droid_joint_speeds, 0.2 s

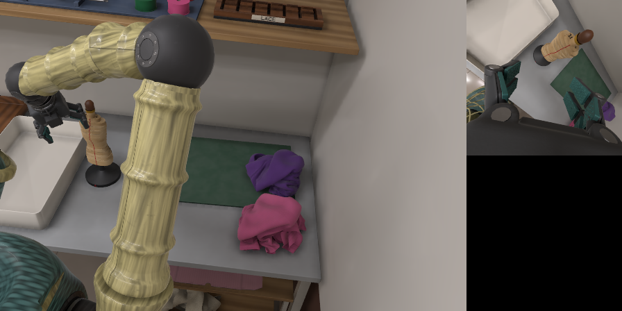R joints 154 9 55 116 -61 -52 49, 592 121 340, 43 1 -90, 54 -81 25, 90. Torso joints 562. Base. Camera -204 -415 1058, 74 6 -67, 15 -99 8

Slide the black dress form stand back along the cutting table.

done
